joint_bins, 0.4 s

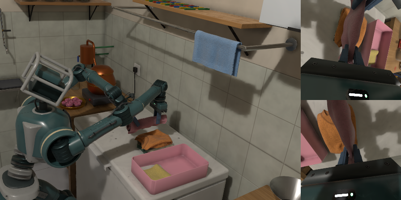R joints 110 1 -99 25 -73 106 -154, 611 -118 148, -2 0 -100, 4 100 -1, 16. L joints 125 7 -103 92 -84 57 94, 483 -114 153, 49 -35 -80, -1 -92 39, 16. Torso joints 247. Base. Camera -284 -1392 927, 51 77 -39, 85 -52 8

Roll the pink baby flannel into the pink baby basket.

128 128 128 128 128 128 128 33 128 128 128 128 128 128 128 34 128 128 121 128
